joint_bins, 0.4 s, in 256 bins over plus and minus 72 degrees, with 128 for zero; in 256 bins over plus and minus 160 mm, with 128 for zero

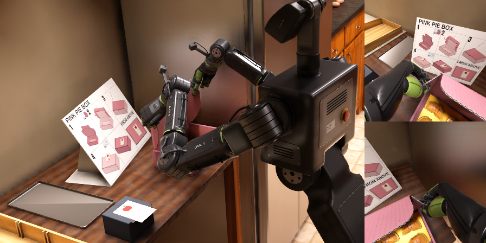R joints 57 23 -23 77 30 -90 66, 659 -232 210, 14 49 -86, 76 -61 -23, 0, tips 14 40 125, 25 53 127, 5 52 124, -10 43 56, -22 42 51. L joints 56 11 -46 93 13 -101 115, 612 55 208, 42 -45 -78, -53 -83 19, 0, tips 14 -38 123, 24 -53 126, 5 -51 124, -10 -43 55, -22 -42 51. Torso joints 436. Base. Camera -658 1257 992, 62 -66 -41, -75 -65 -9

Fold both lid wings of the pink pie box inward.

114 125 134 146 117 132 157 0 128 128 128 128 128 128 128 130 129 128 128 128 128 128 128 131 120 120 121 120 120 157 1 128 128 128 127 129 128 128 127 129 128 128 128 128 128 128 128 128 128 128
